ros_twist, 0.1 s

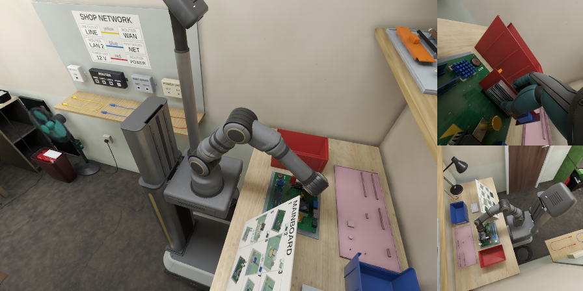R 460 100 66, 8 12 -99, 0 99 12, 7, tips 12 29 105, 21 49 105, 5 49 105. Base. Camera 317 -535 839, -25 68 -69, 95 32 -3

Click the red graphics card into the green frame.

twist: {linear: {x: 0.001, y: 0.002, z: -0.013}, angular: {x: 0.00, y: 0.00, z: 0.00}}
gripper: {position: 0.000}
thumb: {thumb_x: 0.009, thumb_y: 0.045, thumb_z: -0.034}
index: {index_x: 0.003, index_y: -0.031, index_z: -0.011}
middle: {middle_x: -0.001, middle_y: -0.024, middle_z: -0.014}
cmd_vel: {linear: {x: 0.000, y: 0.000}, angular: {z: 0.00}}
